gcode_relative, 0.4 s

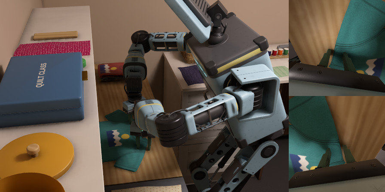R 430 -124 15, 0 1 -100, -90 -43 -1, 38. L 419 76 14, 1 0 -100, 94 -34 1, 37. Base. Camera 601 1244 990, -13 -85 -52, -99 16 -1

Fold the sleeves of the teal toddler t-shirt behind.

T1 G91 G1 X0.4 Y0.0 Z-3.5
T2 G91 G1 X0.2 Y0.4 Z3.7 A0.0 B0.0 C0.0 S37.8
